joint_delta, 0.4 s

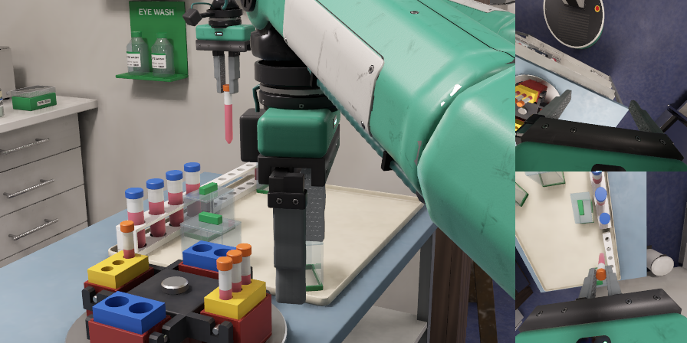R joints 107 59 -97 72 -84 100 -59, 648 -520 1118, -1 0 -100, 95 -30 -1, 18. L joints 106 75 -81 133 -69 105 -118, 379 327 1133, 0 0 -100, 0 100 0, 110. Torso joints 641. Base. Camera 306 843 1354, 20 -94 -28, -98 -20 -2

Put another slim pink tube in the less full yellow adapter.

R516440494563538495624482 L502500501499502501500500 T498 B500500500
